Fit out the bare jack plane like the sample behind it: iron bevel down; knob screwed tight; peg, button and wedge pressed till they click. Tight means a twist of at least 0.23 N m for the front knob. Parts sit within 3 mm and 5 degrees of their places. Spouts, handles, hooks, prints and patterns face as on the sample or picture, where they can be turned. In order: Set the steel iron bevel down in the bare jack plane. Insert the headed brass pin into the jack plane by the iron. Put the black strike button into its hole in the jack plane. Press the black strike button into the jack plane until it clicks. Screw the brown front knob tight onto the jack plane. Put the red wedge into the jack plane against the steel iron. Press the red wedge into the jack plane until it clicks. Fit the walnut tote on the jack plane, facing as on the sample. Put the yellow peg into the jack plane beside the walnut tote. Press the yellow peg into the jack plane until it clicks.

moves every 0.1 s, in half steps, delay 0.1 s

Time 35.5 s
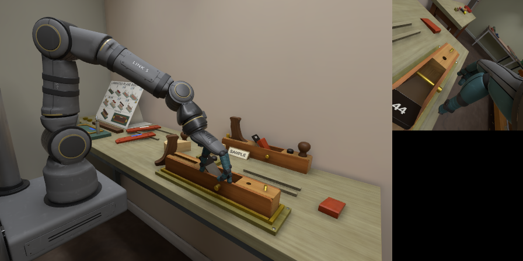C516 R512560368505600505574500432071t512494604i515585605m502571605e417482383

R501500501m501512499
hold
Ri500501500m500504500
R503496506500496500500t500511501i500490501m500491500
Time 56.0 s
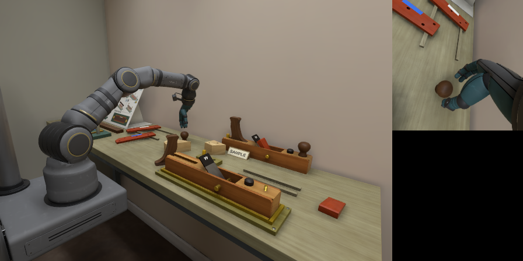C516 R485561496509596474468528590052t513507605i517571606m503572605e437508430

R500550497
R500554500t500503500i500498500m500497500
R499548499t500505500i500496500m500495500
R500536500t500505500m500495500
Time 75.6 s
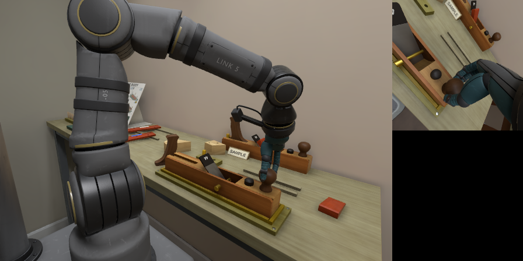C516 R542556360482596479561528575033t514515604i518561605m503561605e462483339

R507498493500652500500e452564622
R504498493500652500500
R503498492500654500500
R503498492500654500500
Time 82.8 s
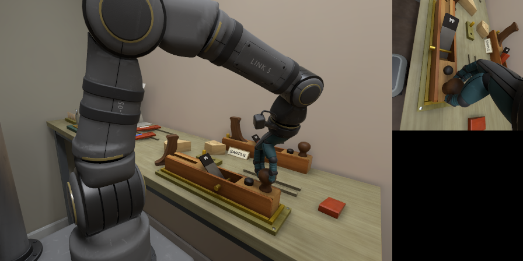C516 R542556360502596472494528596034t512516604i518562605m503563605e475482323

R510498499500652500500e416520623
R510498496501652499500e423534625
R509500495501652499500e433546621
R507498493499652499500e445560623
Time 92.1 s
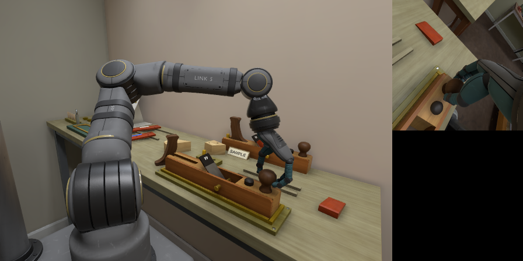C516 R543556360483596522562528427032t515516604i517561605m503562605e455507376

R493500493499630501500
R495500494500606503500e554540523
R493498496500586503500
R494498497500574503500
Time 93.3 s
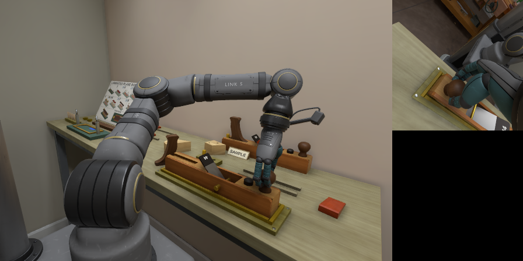C516 R544557358521596519431528433031t503516603i519557605m505563605e473513380

R500498500
R500498500t522531490
hold
hold
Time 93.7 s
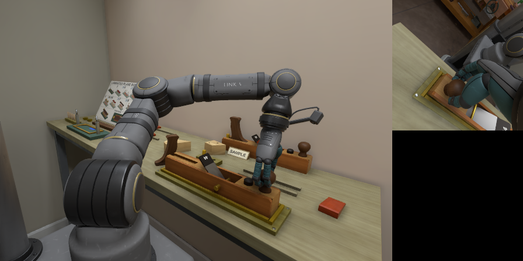C516 R544557358521596519435528430032t505516604i519558605m503563605e472514381

R497498500501492504500t513520496i498492498m500493498
R493496501503480506500t502503500i500498500m500499500
R493496501503476506500t499499500i500501500m500501500
R493496501501480504500t499499500i500501500m500502500
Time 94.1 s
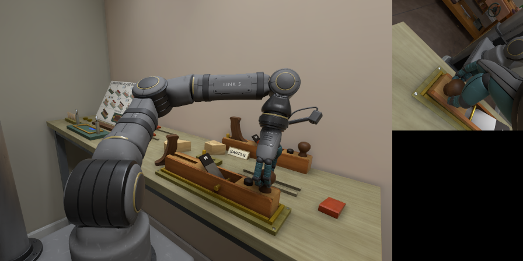C516 R543557359519596521438528427033t506515604i519559605m503563605e472514381

R496496501501486501500t499499500i499502500m500502500
R499496501500488500500t499499499i500502500m500503500
R500488500t501494499i499508500m500507500
R500478500t504490499i499514499m500510500
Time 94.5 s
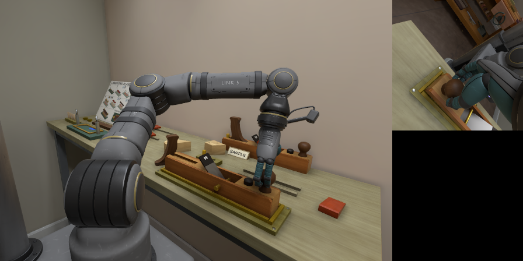C516 R543556359515596523445528421039t506512604i520562605m503566605e470512380

R500458500t505493500m500507500
R500446500500498500500t505499501i499504500m500501500e503476483
R503450500501492501500t503501501e502474482
R507466499500484503500t502502501i499498501e502478484
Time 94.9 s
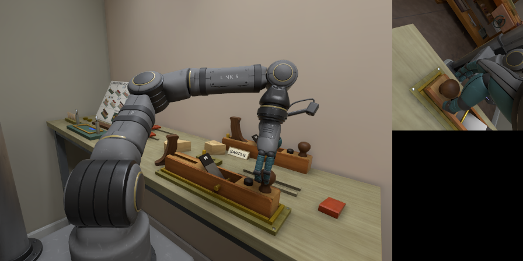C516 R542551359515596523447528420057t510504604i519574605m503574605e470511379

R511478500498470504500
R514482500498458504500
R520484501496444504500
R525486501494432503500
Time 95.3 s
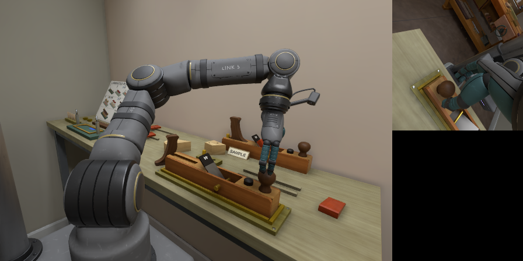C516 R543546359510596524458526413053t512506605i518572606m503572605e471507376

R532494502490418501500
R537502504489408500500
R539506504487402498500
R539508504487400498500
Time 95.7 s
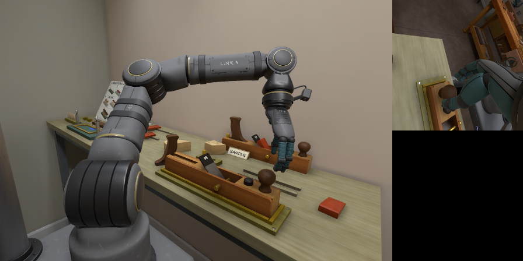C516 R547545359499597522497522403053t512506605i518572606m503572605e469504374

R539510504487400498500
R539510504487400498500
R539510504487400498500
R538510505487400498500
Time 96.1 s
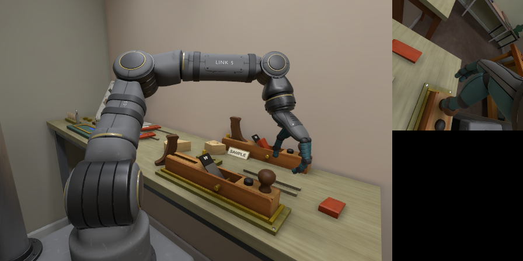C516 R554546360489599510555515418053t512506605i518572606m503572605e464498369

R538510505486400497500
R538512505486400497500
R538512505486400497500
R538512505487400498500
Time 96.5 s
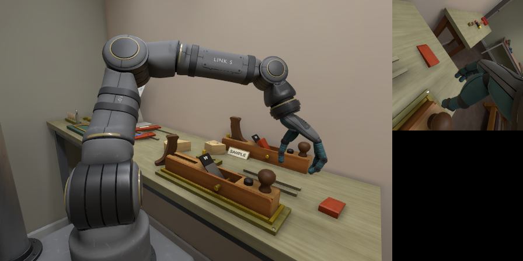C516 R559548360488599498588510453053t512506605i518572606m503572605e463493363

R537510504487400498500
R537510504487400498500
R535512505487400498500
R534512504489400497500
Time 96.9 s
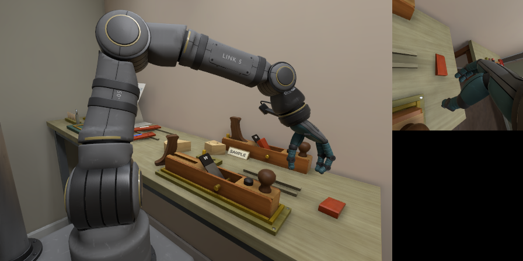C516 R565550361494599485600508506053t512506605i518572606m503572605e467486349

R534514504490400495500
R532516502493400493500
R531520501496398493500
R530526500497398491500
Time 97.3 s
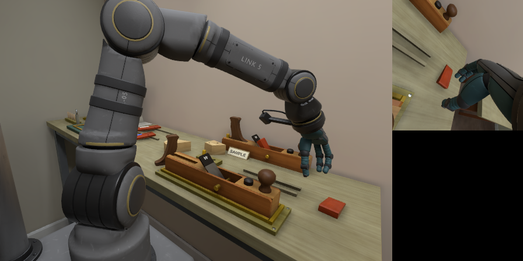C516 R571552361506598479582508557053t512506605i518572606m503572605e475483338

R530532497502398490500
R530536497505398490500
R530538497507398490500e589540518
R530540497507398490500
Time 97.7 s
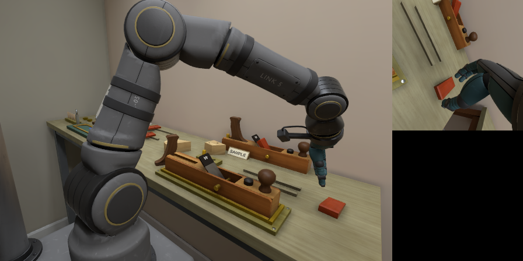C516 R576557361520597485539506592053t512506605i518572606m503572605e485486339

R528540498509398489500
R528540498507402490500
R527538497509408492500
R524534497507416493500
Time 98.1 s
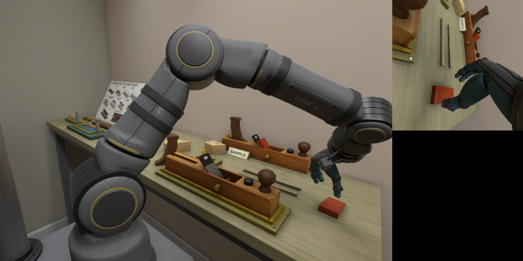C516 R581563362529596504484501599053t512506605i518572606m503572605e500495341

R521530496506430495500
R517524498504442496500
R513518499502458496500
R508512500502472496500
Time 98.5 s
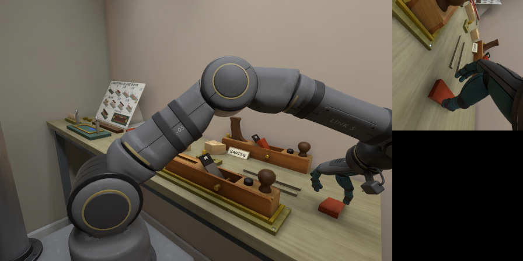C516 R584568362527594519444499583053t512506605i518572606m503572605e513506339

R506506500501484499500
hold
R500500500500498500500
hold
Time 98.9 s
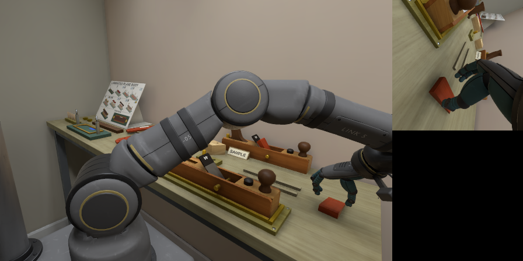C516 R586570362525594523434499575053t512506605i518572606m503572605e517510338

hold
hold
R500512500500496500500
R500526500500494500500
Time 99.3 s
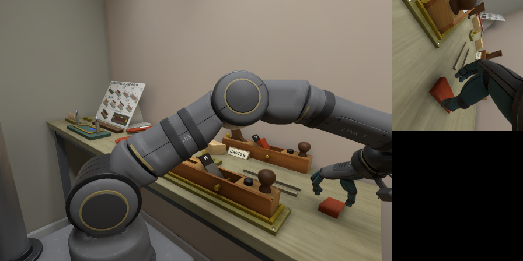C516 R585570362526594523434500575053t512506605i518572606m503572605e517510338

R500538497
R501540499t500502500i500498500m500497501
R499536499499498499500t500504500i500496500m500495501
R500528500m500495500
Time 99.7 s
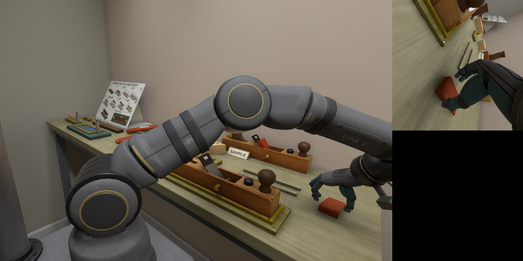C516 R586575361525594524432500573052t512507605i518572606m503571605e518512338

R500516500t500504500i500496500m500494500
Rt500504500i500495500m500494500
Rt500504500i500495500m500495500
Rt500499500i500495500m500499500
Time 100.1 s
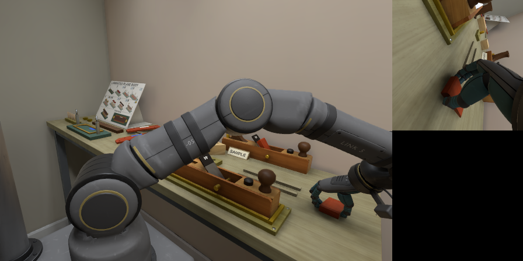C516 R586578361525594524431500573042t513511605i517567606m503565606e519513338

Ri500494500
Rt500504499i500497499m500498499
Rt501513499i500495499m501495499
Rt502520497i500492498m501493498
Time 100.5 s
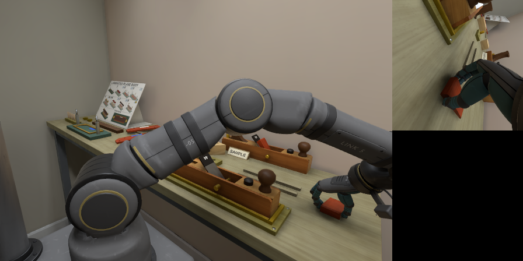C516 R586578361525594523432500573041t512509605i518562606m503563605e519513338

R500490500t502519497i500490498
R500472500t501519496i500488497m500492498
R499458499498506504500
R497450497496512507500i499488498e487484504
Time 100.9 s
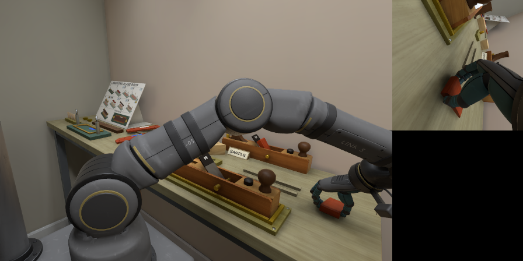C516 R586577361525594523432500573038t513513604i518563605m504563605e518513338

R493450493493524513500e483478508
R490448490491536517500
R488444487488548522500
R486436483486560529500
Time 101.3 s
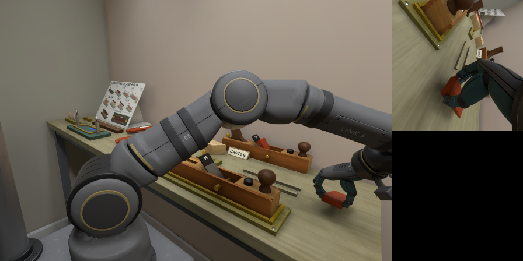C516 R585569360522596518440499580038t513512604i517563605m503562605e516509339

R485428478486570535500
R484420474489578541500
R483418470493582545500
R483416470497584547500
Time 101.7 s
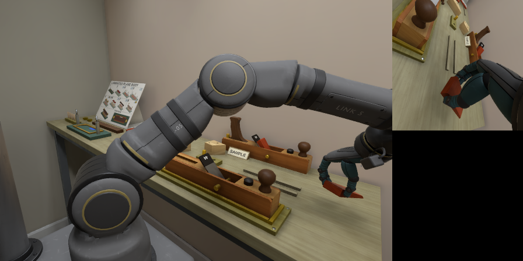C516 R582559356509599504472498596038t513512604i517563605m503562605e511503338

R481416468501584545500
R481418468506584544500
R481422468510580543500
R484428471512572539500e472476491
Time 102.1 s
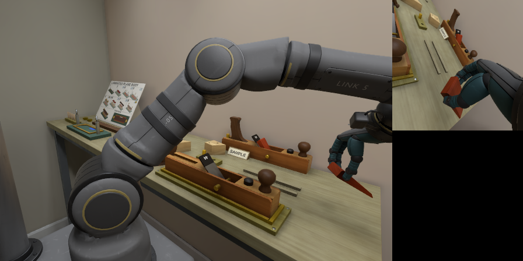C516 R578545351486599505519498598038t513512604i517563605m503562605e506498336

R487438474512562533500
R488450478512552527500
R491462481511540520500
R493472487508530514500
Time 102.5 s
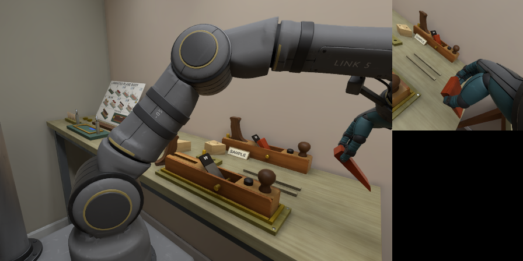C516 R575534347471594520554499584038t513512604i517563605m503562605e502494334

R496482493505518509500
hold
hold
hold
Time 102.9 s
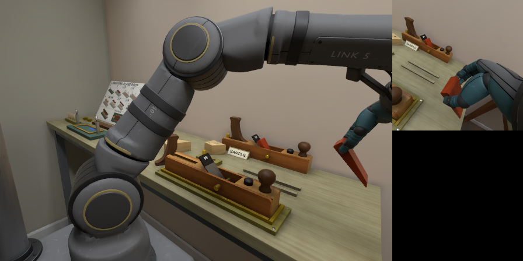C516 R574531346468591527565500576038t513512604i517563605m503562605e499492333

hold
B500502500
B499510500
B498522500
B496534499
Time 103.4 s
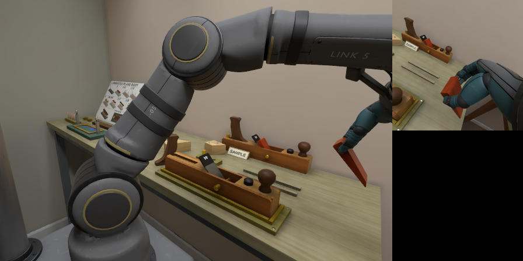C516 R574531346468591528565500576038t513512604i517563605m503562605e498492334

R496496504 B495545499
B494554499
B493561499
B493567499
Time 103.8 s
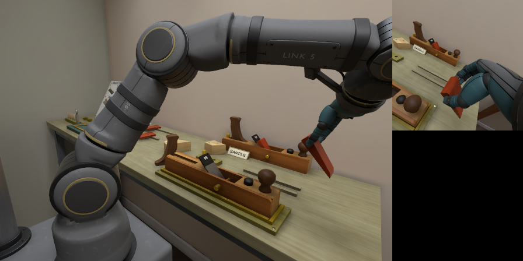C516 R560531355468591528565500576038t513512604i517563605m503562605e485492343

B492570499
B492572499
B492571498
B493569498
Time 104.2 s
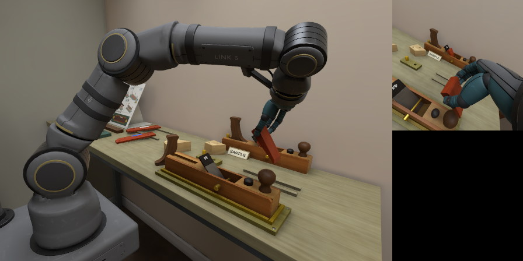C516 R537531371468591528565500576038t513512604i517563605m503562605e462492359

B494563499
B494556499
B495547499
B496537499
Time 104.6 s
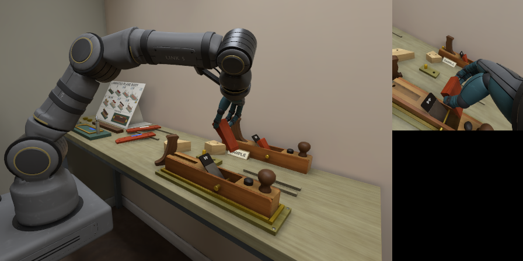C516 R515530385468591528566500575038t513512604i517563605m503562605e441492373

B497526500
B498514500
hold
hold
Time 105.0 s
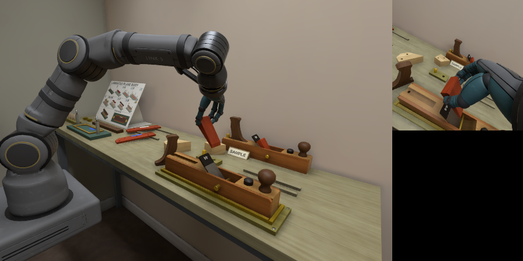C516 R506530392468591528566500575038t513512604i517563605m503562605e431492380

hold
hold
R499502501
R500520500
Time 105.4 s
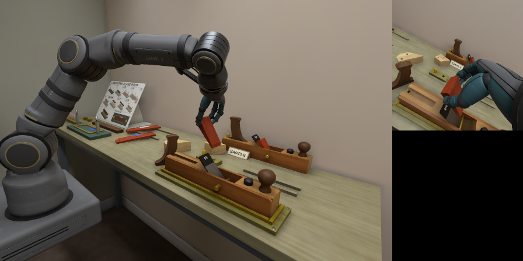C516 R506531391468591528566500575038t513512604i517563605m503562605e431492380

R500542500
R500568500
R497582503
R493578507
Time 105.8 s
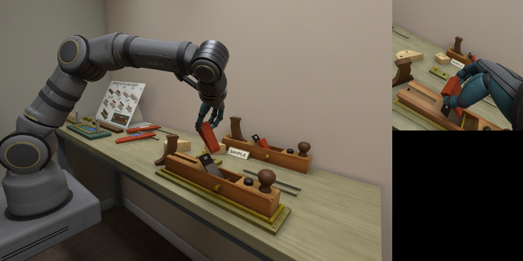C516 R506536391468591528566500575038t513512604i517563605m503562605e431492380

R488562511
R490536510
hold
R499504501
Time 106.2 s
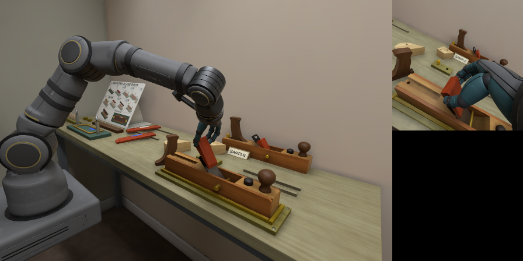C516 R505547392468591528566500575038t513512604i517563605m503562605e431492381

Rt500519497
R500500500
hold
R503504497500498500500
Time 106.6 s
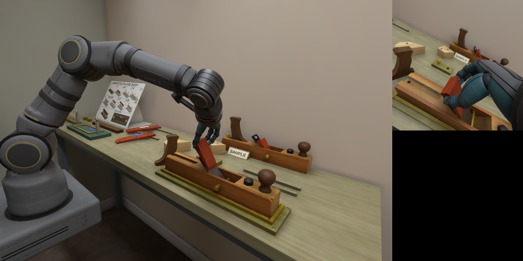C516 R504547392468591528566500575038t512512604i517562605m503562605e431492381

R510512493500496500500
R519524488
R526534481
R529540478
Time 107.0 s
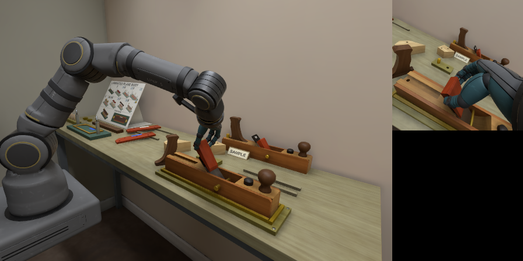C516 R505549391468591527565500576038t512512604i517562605m503562605e433494381

R529542475
R529540475
R528538477499500499500
R523532481
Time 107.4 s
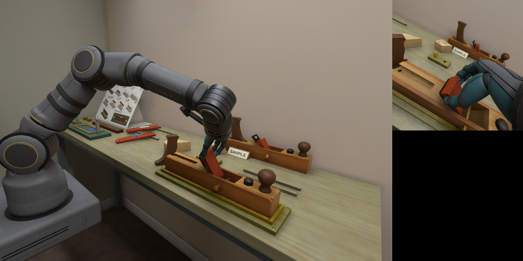C516 R510556388468591527564500576038t512512604i517562605m503562605e439498380

R519524485
R512516489
hold
hold
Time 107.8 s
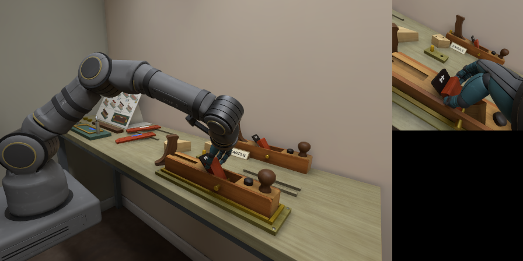C516 R514560385468591527564500576038t512512604i517563606m503563605e443502379

hold
R500502500t501514498i500491498m500494498
Rt500505500i500497500m500498500
Rt500499500i500501500m500501500
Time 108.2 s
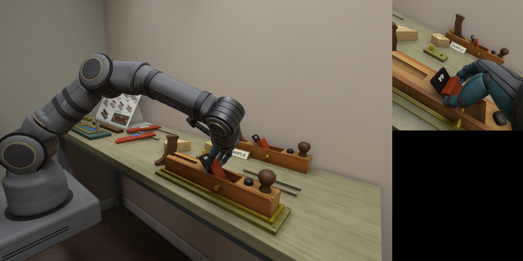C516 R514561385468591527565500576038t513512605i517563605m503563605e443502378

Rt500499500i500501500
R501498501t500498500i500502500m500502500
Rt500498500i500502500m500502500
R501496501t500495500i500507500m500507500
R500494500t500495500i500507500m500507500
R499486501t500498500
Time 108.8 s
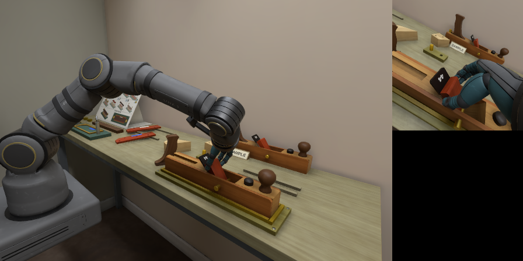C516 R514560385468591527564500576048t513508605i518568606m503568605e443502378

R499478501499500499500
R496466504489500488500
R493456507477500475500t500503500i500498500m500497500e448458527
R484452512458500452500t500505500i500496500m500495500
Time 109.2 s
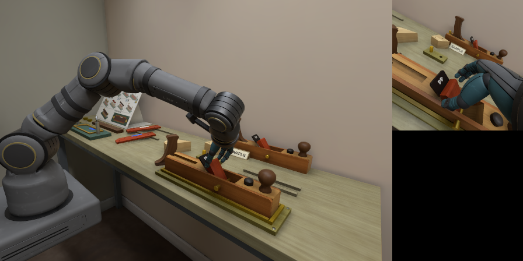C516 R514558385469592526565500576053t513506605i518572606m503572605e442501379

R475456520443500433500m500495500
R468472524430500420500t500504500i500496500m500495500
R464492523425500417500t500504500i500495500m500495500
R473510518432500424500t500504500i500495500m500495500
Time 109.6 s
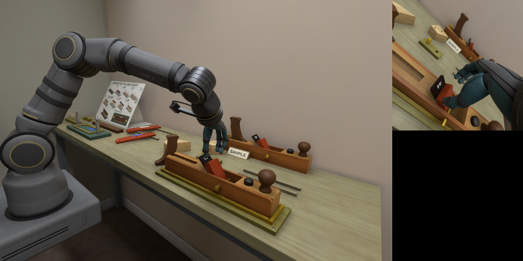C516 R512551387500600499565500576044t513511605i518568606m503566605e423488383

R483518514444498435500t500504500i500495500m500495500
R495522513465498456500t500504500i500494500m500495500
R501522510482498475500t500504500i500494500m500495500
R504522504t500505500i500494500m500495500
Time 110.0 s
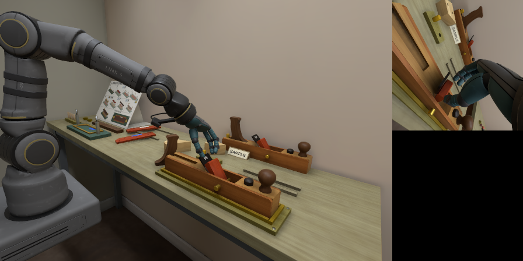C516 R509553387536587468565501576034t513515605i518562606m503560605e404482373

R504520499t500505500i500493500m500494500
R506516495t500505500i500493500m500494500
R509512495t499505500i500493500m500494500
R510512493t499505500i500493500m500494500
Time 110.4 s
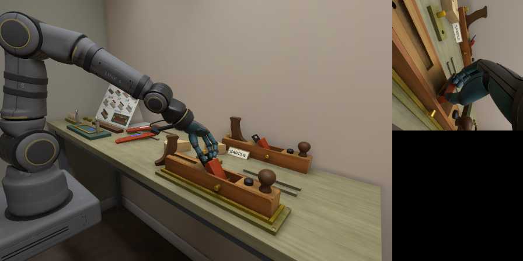C516 R509556388540585465565500576021t513520605i518554606m503554606e405482374

R510512493t500505500i500493500m500495500
R509514489t500506499i500493499m500495500
R510518488t500506499i500494499
R512520483t500507499m500495500
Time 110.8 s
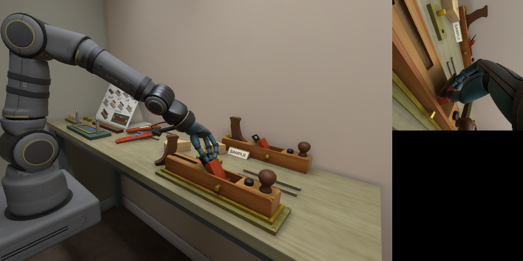C516 R510557388541585466565500576011t512524605i518546606m503549605e406482376

R515522483t500506500
Rm500496501
R515522483t500506500m500496501
R511506498501500501500t500507500
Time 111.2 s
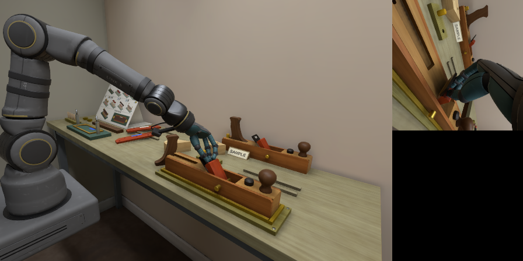C516 R510557388541584465565500576005t513526605i518542605m503545605e408482377

Rt500509499
Rt500510499
Rt499509498i500499500
Rt499512497i500497499m500499499
